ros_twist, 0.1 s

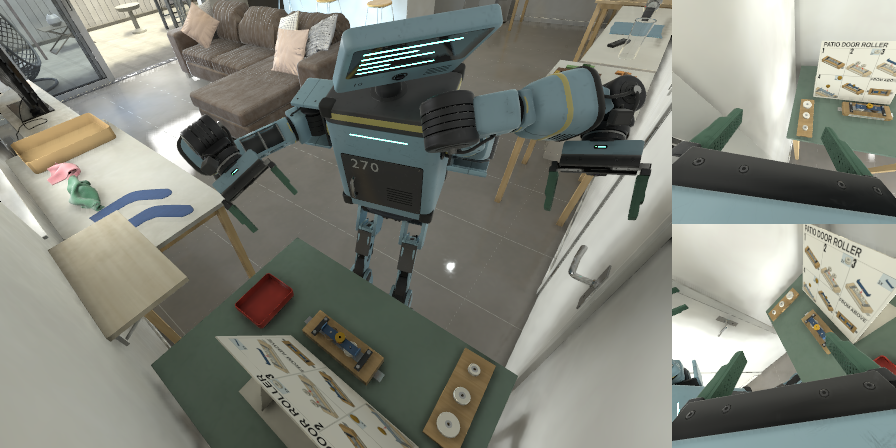R 479 -110 418, 15 76 -63, 76 -50 -43, 110. L 295 468 447, 81 3 -58, -17 -94 -29, 110. Base. Camera 850 269 877, -59 -36 -72, -43 90 -9

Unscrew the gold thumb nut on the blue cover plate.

right_twist: {linear: {x: 0.000, y: 0.000, z: 0.000}, angular: {x: 0.00, y: 0.00, z: 0.00}}
right_gripper: {position: 0.110}
left_twist: {linear: {x: 0.000, y: 0.000, z: 0.000}, angular: {x: 0.00, y: 0.00, z: 0.00}}
left_gripper: {position: 0.110}
cmd_vel: {linear: {x: -0.006, y: -0.076}, angular: {z: 0.41}}
